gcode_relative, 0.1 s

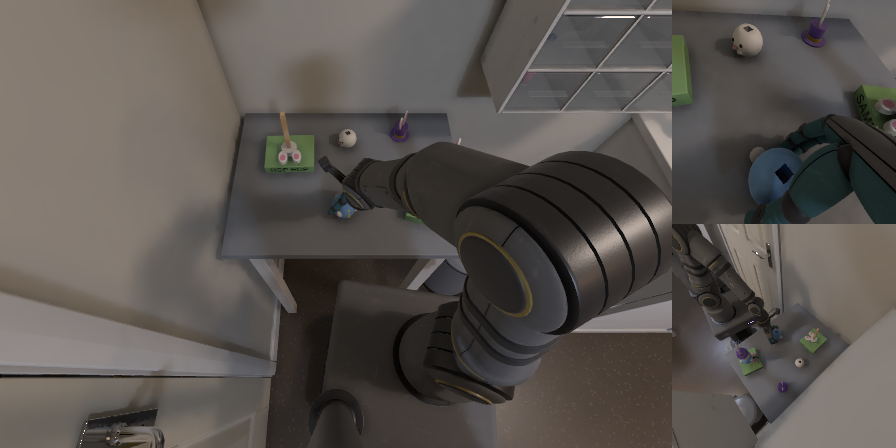R 348 204 31, -7 50 -86, 74 -56 -38, 66, tips 13 0 105, 18 78 105, 3 79 105. Base. Camera 1 169 635, 44 7 -90, 15 -99 0

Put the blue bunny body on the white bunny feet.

G91 G1 X-0.5 Y-0.1 Z0.5 A-0.1 B0.5 C0.0 S62.8
M100 (thumb) 0.2 2.1 0.1
M100 (index) 0.0 -1.2 -0.5
M100 (middle) 0.0 -2.7 0.0
